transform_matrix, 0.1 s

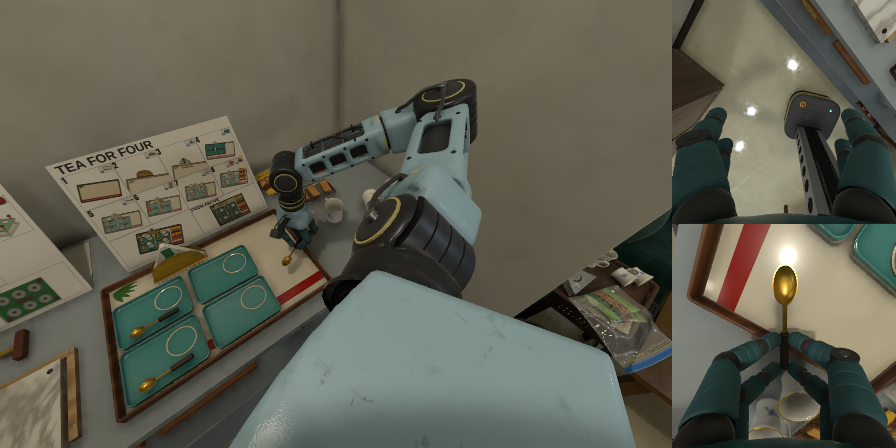R 336 -407 869, -1 0 -100, 100 3 -1, 6, tips 19 -10 131, 19 12 131, -19 11 131, -19 -11 131. L 347 330 1032, 0 0 -100, 22 -98 0, 112, tips 19 66 131, 19 -66 131, -19 -66 131, -19 66 131. Base. Head -67 49. Camera 83 -72 1399, 26 -60 -75, -92 -40 0
right matrix: -0.025 1.000 -0.005 0.336 1.000 0.025 -0.001 -0.407 0.000 -0.005 -1.000 0.869; gripper: 0.006; thumb: 0.019 -0.010 0.131; index: 0.019 0.012 0.131; middle: -0.019 0.011 0.131; ring: -0.019 -0.011 0.131
left matrix: 0.975 0.221 0.001 0.347 0.221 -0.975 -0.002 0.330 0.000 0.002 -1.000 1.032; gripper: 0.112; thumb: 0.019 0.066 0.131; index: 0.019 -0.066 0.131; middle: -0.019 -0.066 0.131; ring: -0.019 0.066 0.131
base: 0.000 0.000 0.000
head: -1.162 0.852

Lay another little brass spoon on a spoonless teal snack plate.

right matrix: 0.167 0.986 -0.003 0.376 0.986 -0.167 0.002 -0.359 0.001 -0.003 -1.000 0.867; gripper: 0.000; thumb: 0.019 -0.007 0.130; index: 0.019 0.006 0.129; middle: -0.019 0.005 0.129; ring: -0.019 -0.005 0.129
left matrix: 0.975 0.221 0.001 0.347 0.221 -0.975 -0.003 0.330 0.000 0.003 -1.000 1.032
